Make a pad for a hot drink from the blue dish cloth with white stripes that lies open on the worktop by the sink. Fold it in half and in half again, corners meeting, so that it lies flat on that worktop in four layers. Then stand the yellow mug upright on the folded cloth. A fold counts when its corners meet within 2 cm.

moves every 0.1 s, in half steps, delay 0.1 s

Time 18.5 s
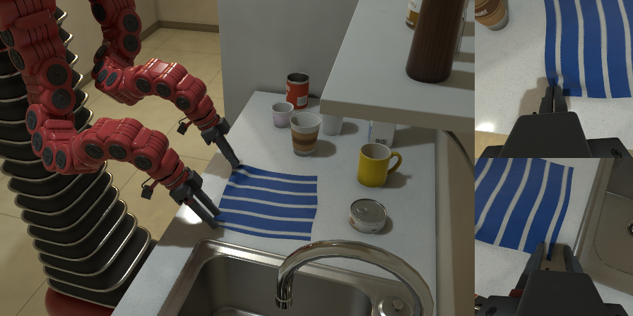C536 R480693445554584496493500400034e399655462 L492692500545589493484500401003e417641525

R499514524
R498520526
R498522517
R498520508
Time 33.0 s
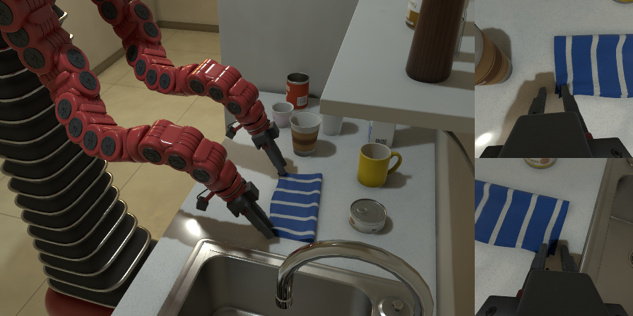C536 R512696438555584496493500400023e428645459 L525696499545589493484500401027e452641530

R517472506500516504500 L505426518
R527468518502522505500 L510400516
R530472521502520505500 L524386514498504495500
R523480516 L546384516496510485500
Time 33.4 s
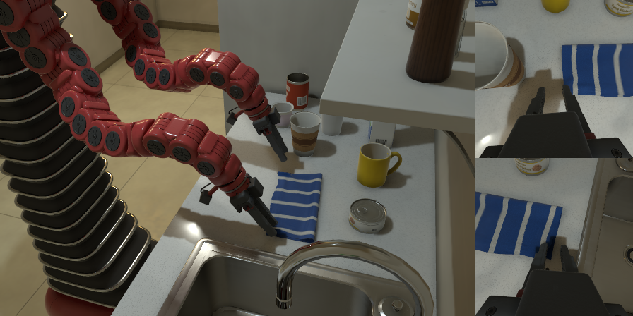C536 R514692437553585492485500401023e432641461 L526685502545589492484499401031e453637530

R515490510499506502500 L565386518493514477500
R511494505 L576390522493516474500
R511496505 L581392521492516471500
R511496505 L581394521492518471500
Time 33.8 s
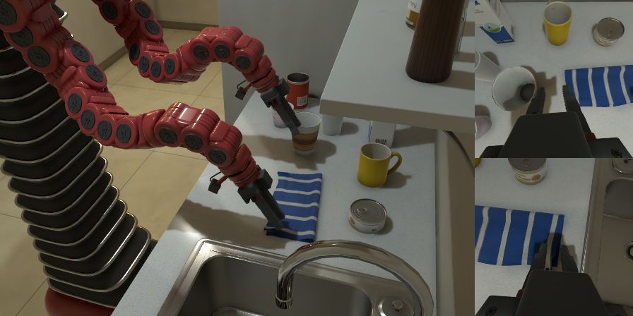C536 R518690439551586489479500402023e437639464 L536666505553583486477498403031e458630532

R511498505 L581396521492518471500
R511498505 L582392520492518471500
R509498504 L580394519492518471500
R509498504 L575398519491518473500
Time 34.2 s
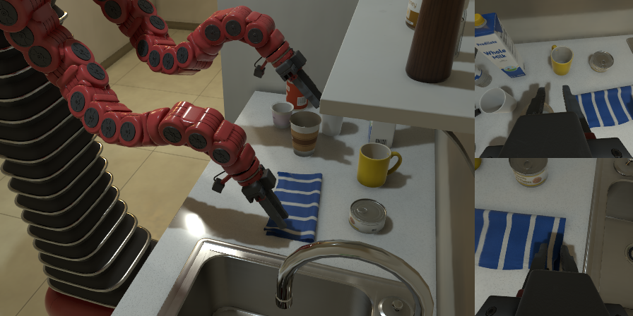C536 R520690440551586489479500402023e439638465 L550647508564573476467498406031e466624538

R507498504 L565412518492516476500
R507498504 L552426516492512480500
L534450512495508487500
R499500502 L514474507
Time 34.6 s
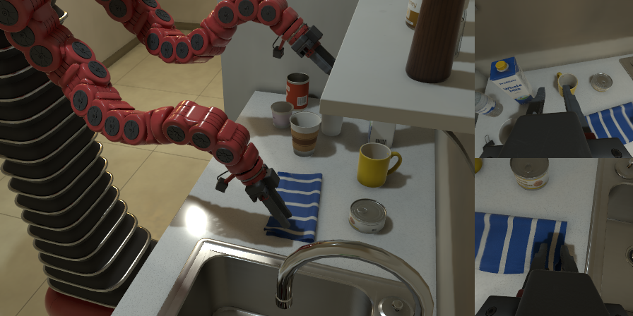C536 R522690440551585489479500402023e441638466 L563632511571562466457500410031e475618545

hold
hold
hold
hold
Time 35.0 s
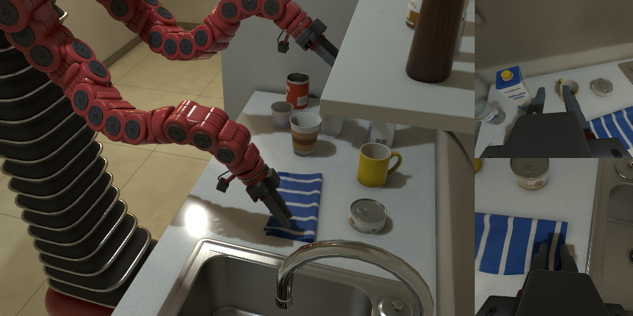C536 R522690440551586489479500402023e441638466 L565629512572559464456500410031e476617547

hold
L499498502
hold
L499498502
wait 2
R497500501
R496514500 L497498501
R494530499
